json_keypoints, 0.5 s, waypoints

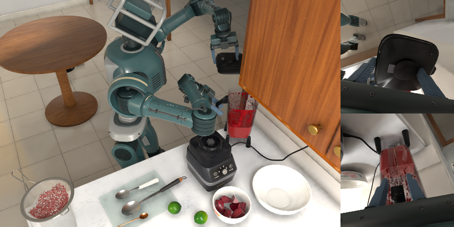R 414 -63 177, 74 -2 -68, 2 100 0, 40. L 431 100 340, 17 -1 -98, 98 4 17, 90. Base. Camera 317 -1202 1165, -9 74 -67, 100 9 -3
{"right": {"points": [325.4, -61.2, 258.6, 413.1, -93.5, 177.6, 414.4, -33.3, 177.4]}, "left": {"points": [410.2, 100.9, 457.7, 485.2, 102.1, 349.0, 376.5, 98.1, 330.0]}, "base": [0.0, 0.0, 0.000]}

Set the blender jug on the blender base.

{"right": {"points": [342.4, -61.8, 234.9, 430.5, -73.9, 153.7, 430.9, -53.6, 153.7]}, "left": {"points": [426.8, 23.2, 452.5, 497.6, 16.1, 345.9, 409.9, 13.4, 325.9]}}
